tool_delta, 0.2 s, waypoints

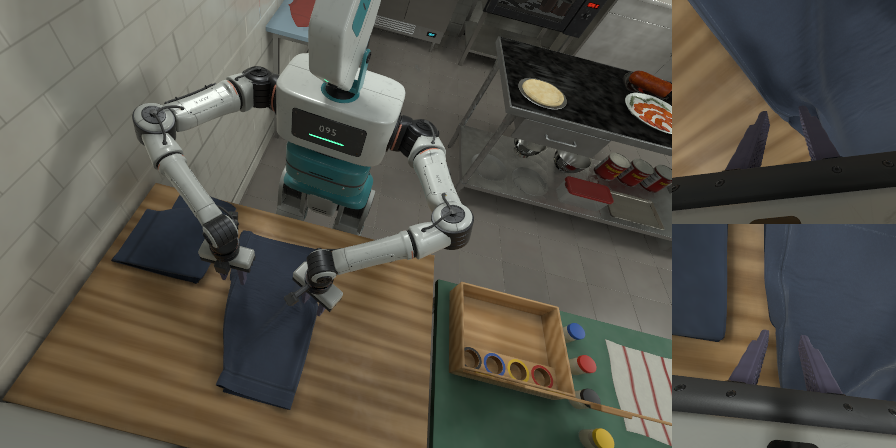R -168 909 383, 0 100 0, 98 0 -21, 45. L 67 908 312, 1 100 0, -77 1 64, 45. Base. Camera 1805, 12 83 55, 99 -15 0

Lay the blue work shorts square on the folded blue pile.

R491501500500500500500 L498501501500500484500
